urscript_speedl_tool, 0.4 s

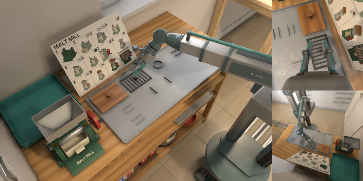R -20 872 795, -60 74 -31, -46 0 89, 30. Base. Camera 970, -1 79 61, 100 1 0

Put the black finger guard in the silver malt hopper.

speedl(in_tool([-0.026, 0.012, -0.003, -0.01, 0.00, 0.01]), a=5)
rq_move(174)
set_base([0.000, 0.000, 0.000])
